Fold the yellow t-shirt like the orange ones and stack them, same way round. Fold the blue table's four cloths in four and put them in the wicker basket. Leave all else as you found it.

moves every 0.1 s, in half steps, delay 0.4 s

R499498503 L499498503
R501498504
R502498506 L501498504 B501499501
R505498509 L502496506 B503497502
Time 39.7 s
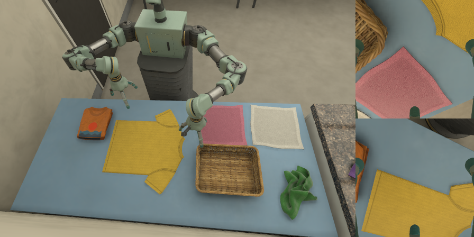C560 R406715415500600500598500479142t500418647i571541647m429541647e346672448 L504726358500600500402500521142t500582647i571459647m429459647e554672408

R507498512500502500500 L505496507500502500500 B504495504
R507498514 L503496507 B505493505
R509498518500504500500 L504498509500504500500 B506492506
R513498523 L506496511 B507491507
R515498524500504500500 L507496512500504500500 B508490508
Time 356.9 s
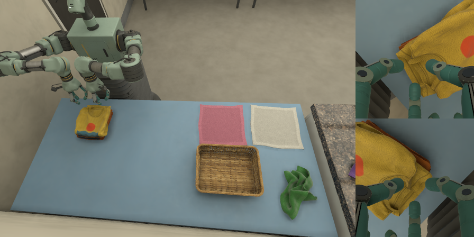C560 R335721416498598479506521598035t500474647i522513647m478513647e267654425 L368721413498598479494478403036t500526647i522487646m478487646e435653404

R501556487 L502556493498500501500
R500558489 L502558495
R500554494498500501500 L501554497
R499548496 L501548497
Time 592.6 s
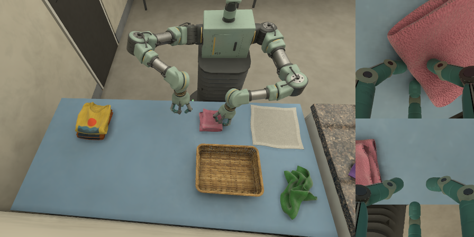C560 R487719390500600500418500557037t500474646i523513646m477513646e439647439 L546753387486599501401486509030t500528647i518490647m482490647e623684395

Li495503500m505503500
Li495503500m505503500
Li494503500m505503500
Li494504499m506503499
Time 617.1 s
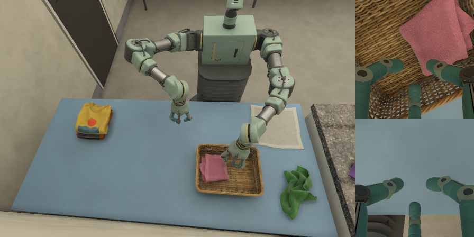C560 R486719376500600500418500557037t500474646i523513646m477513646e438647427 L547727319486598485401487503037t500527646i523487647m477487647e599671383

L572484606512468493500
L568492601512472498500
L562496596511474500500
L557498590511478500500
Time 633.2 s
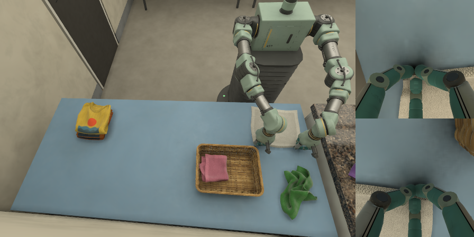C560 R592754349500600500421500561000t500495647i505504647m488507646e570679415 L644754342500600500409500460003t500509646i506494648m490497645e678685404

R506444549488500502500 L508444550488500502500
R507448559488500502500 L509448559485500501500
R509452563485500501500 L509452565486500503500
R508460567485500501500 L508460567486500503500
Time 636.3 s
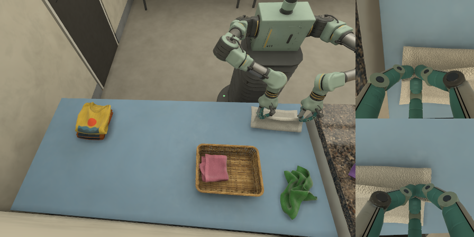C560 R597733381496597474420513559000t500495647i505504647m488507645e542652428 L649733373496596474409486462003t500509646i506494648m490497645e718666409

R510546554482500503500 L511546553482500503500
R508548548484500502500 L510548550484500504500
R508548544487500500500 L508546544486500503500
R505542537490500502500 L507542536490500502500
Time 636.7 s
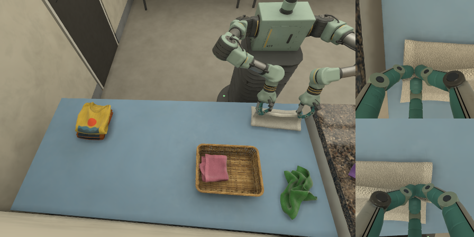C560 R599736389494593464421518559000t500495647i505504647m488507645e541652429 L651736381495593464409481464003t500509646i506494648m490497645e722667411

R502536529492500501500 L506534528492500501500
R500522517 L503524518
hold
R500502504
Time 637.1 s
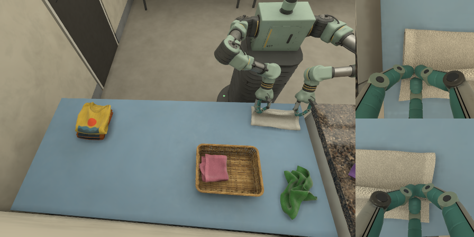C560 R600743395493590456421522557000t500495647i505503647m488507645e543656426 L653743388494590457409477466002t500509646i507494648m490497645e724672411

L501498502
hold
hold
R502502506 L504500505
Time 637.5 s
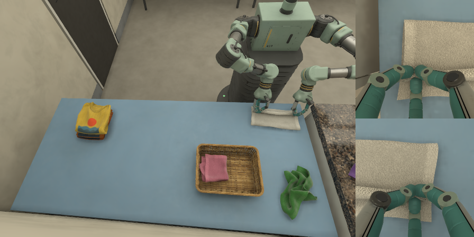C560 R601748398493588453421524556000t500495647i505503647m488507645e545659424 L653748391493588453409475467002t500509646i507494648m490497645e724676410

R505506509e513502495 L505506509
R507512512 L509512514
R507514514 L509516514
R507514512 L509516514
R504514511 L506514511
R503510507
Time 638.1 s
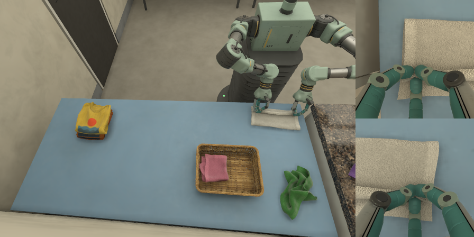C560 R601749399493588453421523556000t500495647i505503647m488507645e546660424 L654749391493588453409475467002t500509646i507494648m490497645e724676410

R500506506
Lt500469477
hold
R499498503
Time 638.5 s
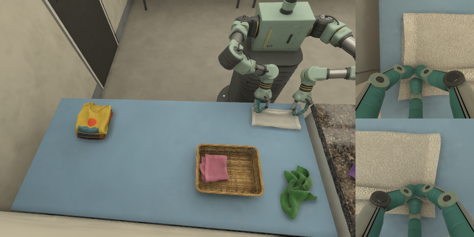C560 R603751401493588453421523556000t500495647i505503647m488507645e548661423 L655752393493588454409475467002t500509646i506494648m490497645e725678411

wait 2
L501500502
L501502502
R499500503
L501502502
L501502502
hold
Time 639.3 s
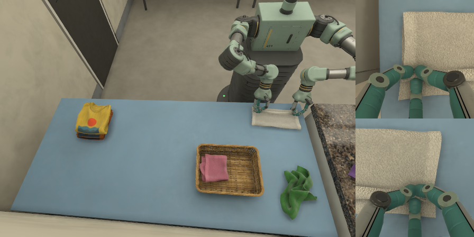C560 R603752401493588453421523556000t500495647i505503647m488507645e549662422 L655752393493588454409475467002t500509646i506494648m490497645e725678411

hold
hold
hold
hold
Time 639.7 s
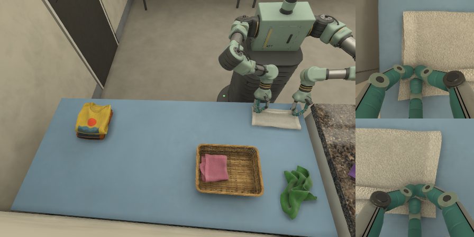C560 R603752401493588453421523556000t500495647i505503647m488507645e549662422 L655752393493588453409475467002t500509646i506494648m490497645e725679411

R499500503 L501502502
R499502503
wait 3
B499500500
B491500500
L501500502 B478500500
B468500500
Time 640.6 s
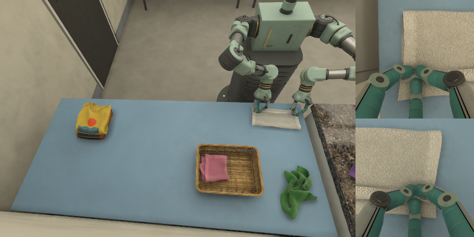C560 R603753401493588453421523556000t500495647i505503647m488507645e549662422 L655753393493588453409475467002t500509646i506494648m490497645e725679410

L503496514497500499500m535518468 B469500500
B482500500
R498502494501500502500
hold
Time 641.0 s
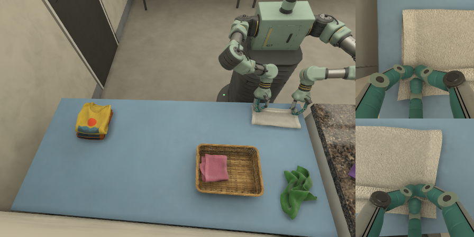C560 R603753405493588454421523556000t500495647i505503647m488507645e549662426 L656753397493588454409475467002t500509646i506494648m490497645e725679414

hold
hold
hold
hold
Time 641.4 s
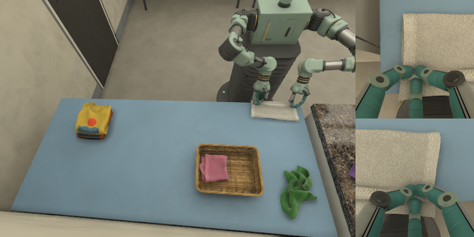C560 R604752414493588453421523556000t500495647i505503647m488507645e550662434 L657752406493588452409475467002t500509646i506494648m490497645e726679422

hold
hold
R499494503 L499494503
R500490506 L500490506
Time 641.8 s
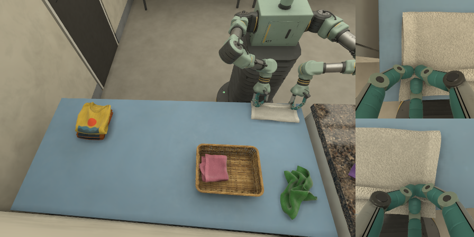C560 R604752412492588453420523556000t500495647i505503647m488507645e550662433 L656753405493588453409475467002t500509646i506494648m490497645e726679422

R499488509 L501486508
R500488511 L502486510
hold
hold
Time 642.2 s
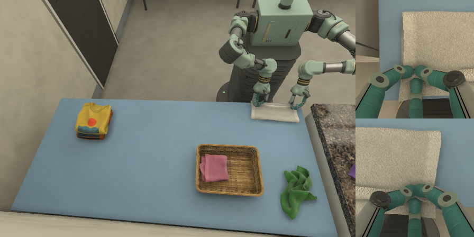C560 R604752413492588453420523556000t500495647i505503647m488507645e550662433 L656752405493588453409475467002t500509646i506494648m490497645e726679422

hold
hold
Rt500532475i464478461m535480469 Lt500470478i462524461
R499496503t500520484i474484475m526485480 Lt500480486i472519474m526512480
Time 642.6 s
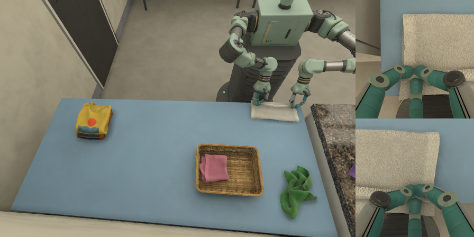C560 R604751414492588453420523556000t500495647i505503647m488507645e550661434 L657751406493588453409475467002t500509646i506494648m490497645e726678422

Rt500497496i497498493m506496495 L499496503t500501496i496505492m505500495
Rt500483499i516509499m491506501 Lt500516500i514494498m489491501
Rt500479500i519512500m488509502 L499496503t500518501i518492499m486488502
Rt500478501i520513501m486510503 Lt500518502i519490501m485487503
Rt500490501i510506501m492504502 Lt500507501i510495502m492494502
Rt500499501i503502501m498501501 Lt500501500i502498501m498499501
Ri499499501 Lt500498500
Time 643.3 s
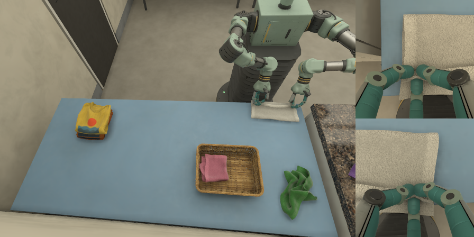C560 R604751414492588453420523556005t500490645i508503644m488506644e550660434 L657751406493588453409475467008t500513645i509494645m488497643e726677422

Rt500502500 Li498501500
hold
R501496502i499500500
L501496502
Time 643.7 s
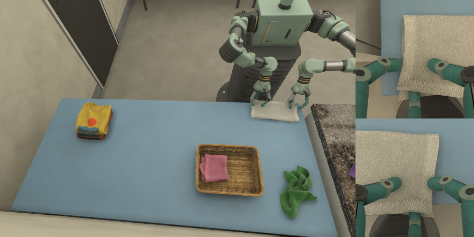C560 R604751414492588453420523556040t500471646i525514646m477514647e550660434 L657751406493588453409475467041t500528647i525486647m476486647e726677422

R501494502
R499494503 L500494504
R500494504 L500492504
R500494504502500499500 L500492506
R500492511504500499500 L500492511504500500500
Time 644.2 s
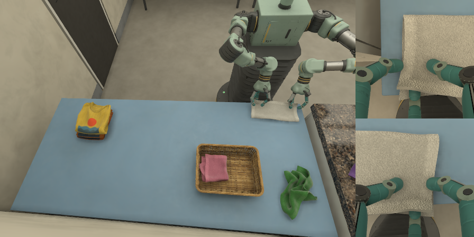C560 R604750414492588453420523556038t500473647i523513647m477514647e550660434 L657751406493588453409475467038t500527647i523487647m477487647e726677422

R500492517508500499500 L502492516508500499500
R502490523510500498500 L501492521510500498500
R502488523512500498500 L500488523512500498500
R502478523516500496500 L500478523515500499500
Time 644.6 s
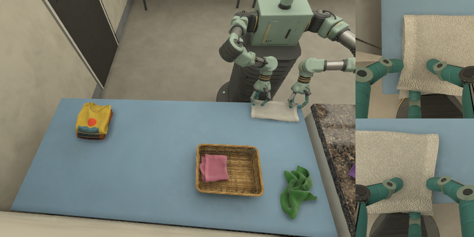C560 R604750414492588454420523556038t500473647i523514647m477514647e550660434 L657750406493588453409475467038t500527647i523487647m477487647e726677422

R501466519518500497500 L501464519518500497500
R500454513520500497500 L500452513518500497500
R501446508518500497500 L500444506518500497500
R499444498516500498500 L499444498516500498500
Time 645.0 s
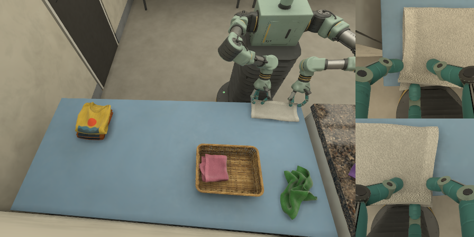C560 R604749417493591459421520557038t500473647i523514647m477514647e549659434 L657749409494590458409478466038t500527647i523487647m477487647e726676422

R498444490512500498500 L498444490513500500500
R497448482510500498500 L498448484510500498500
R498452477508500499500 L496452478508500499500
R497456475506500500500 L497458475508500499500
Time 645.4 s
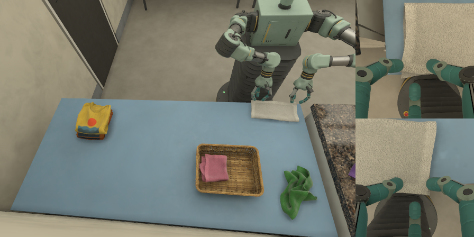C560 R604743419495594467421516559038t500473647i523514647m477514647e546655437 L657743411495594466409482464038t500527647i523487647m477487647e727672423

R498462477506500500500 L496462478
R499474485 L499474485
R500484494 L500484494
hold
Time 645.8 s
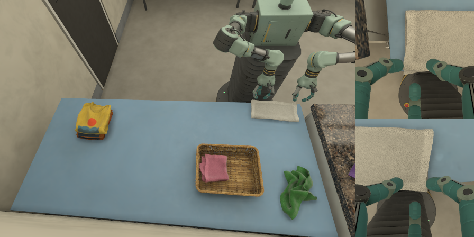C560 R604734416496596474421513560038t500473647i523514647m477514647e543650440 L657734409496596473408485463038t500527647i523487647m477487647e728666424

hold
hold
hold
hold
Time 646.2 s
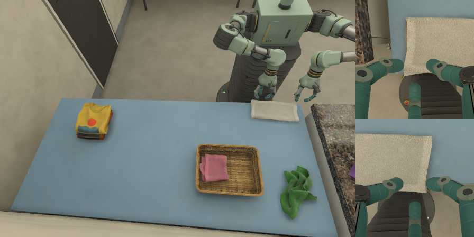C560 R604730414496597476421511560038t500473647i523514647m477514647e542648442 L657731406496597475408486462038t500527647i523487647m477487647e728664425

L499498503
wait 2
R497498503499504498500t500494500i505503500m495503500 L493498498502502499500t500503500i503498500m497498500
R495498504499510496500 L488498496502504499500
R491498505498516494500 L483496494503506497500
R489498506498520494500 L480496493503508497500
R490498508496522495500 L479494491503508497500
R490498508495524493500 L477494489504510499500
R491498510497524493500e489500506 L474494488506510498500
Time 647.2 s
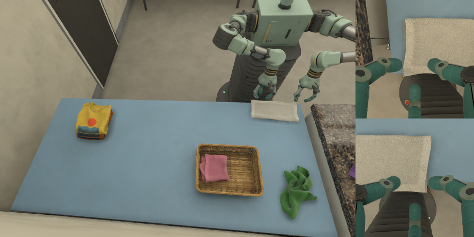C560 R604730414496597476423512562047t500468647i527516647m473516647e542648442 L656730406496597475408487463043t500530647i525485647m474485647e728664424

R488496509496526491500e486504507 L472496489506512498500
R486496509496528491500 L470496488505512496500
R486496509496532491500 L470496488505512496500
R487498511496534491500 L467496487505512496500
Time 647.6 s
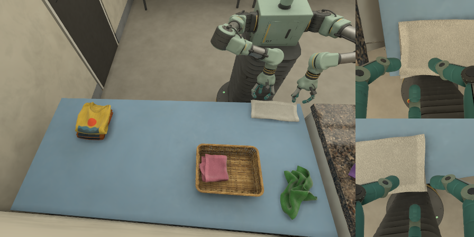C560 R602730415496597474431516571049t500467647i528516647m472517647e540649442 L652730404496597478406489468044t500530647i526485647m474485647e724663423

R489498511496534491500 L467496487505514496500
R489498511496534489500 L465496487505514496500
R489498511496536489500 L465496485507516495500
R489498511496538489500 L461496487507516495500
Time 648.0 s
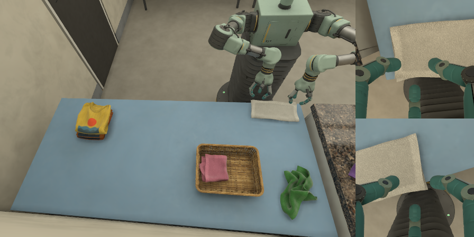C560 R600730416497596473444521581049t500467647i528516647m472517647e537649444 L647730402497598481404492473044t500530647i526485647m474485647e719662421

R492498512494540489500 L461496487507516495500
R493498511494540489500 L460498489507516497500
R495498510493540488500 L460498489507516497500
R497498510495542487500 L460498489507518497500
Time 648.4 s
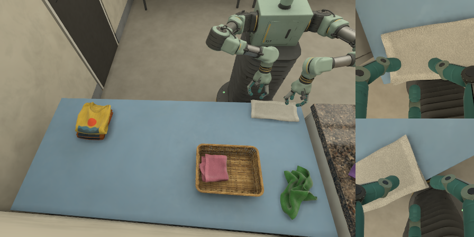C560 R598730417497596472462525589049t500467647i528516647m472517647e535651445 L642730399498599484402495481044t500530647i526485647m474485647e713662420

R499498509493544486500 L458498490505520496500
R500500511492548484500 L455498489504522499500
R502502512492548484500 L453498490504524499500
R502506512492548484500 L453500490504526499500
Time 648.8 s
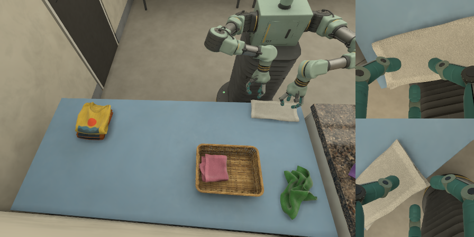C560 R597730419497595469484530594049t500467647i528516647m472517647e533653445 L635730397499599489401498490044t500530647i526485647m474485647e705661418

R502508512492548484500 L452500492504526499500
R502510512489550483500 L452502490504526499500
R502510510489550483500e501522491 L450500493504526499500
R502512512489550483500 L452502492504526499500
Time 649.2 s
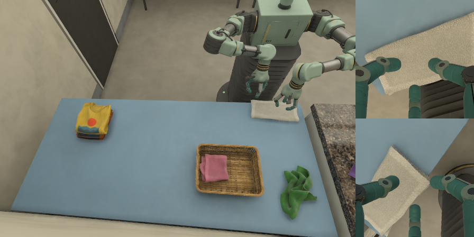C560 R597731420497594466512534593049t500467647i528516647m472517647e532656445 L628730395499600492400499502044t500530647i526485647m474485647e697661417

R502512510492548484500 L453502494504526499500
R504514511492548484500 L455504493504526499500
R504514509492548484500 L456504495504524499500
R504514509490548485500 L456506497502524499500
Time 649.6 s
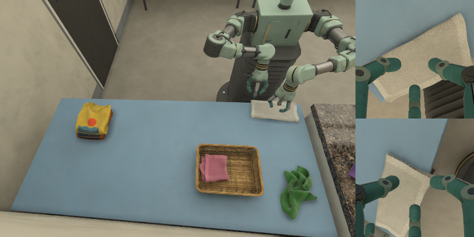C560 R597733421496592462540536584049t500467647i528516647m472517647e532660444 L620730394500600494401500516044t500530647i526485647m474485647e689662417

R504516509490548485500 L459506498503524501500
R504516509492546484500 L461506500504524500500
R504516509492546484500 L464504501504524499500
R503514507493542486500 L467504502504522499500
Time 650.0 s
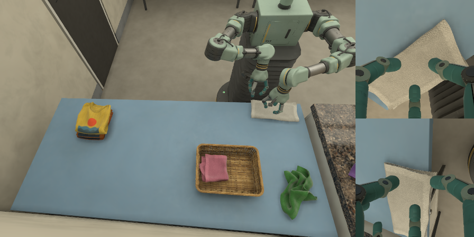C560 R597735422494591459563535569049t500467647i528516647m472517647e533664442 L613731393500600497405501530044t500530647i526485647m474485647e680662417

R503514507491540486500 L469504503504520499500
R505514507491532488500 L472508504504516500500
R507516506492526490500 L476510505503514501500
R507516506493520494500 L478512504503510501500
